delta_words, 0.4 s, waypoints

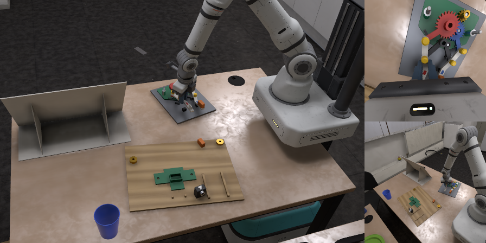R 68 1016 1252, -2 99 15, 58 -11 81, 13. Base. Camera 1076, 4 67 74, 100 -6 0

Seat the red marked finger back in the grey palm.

R right 1 down 5 near 1 tipaway 0 close 13 B500500500
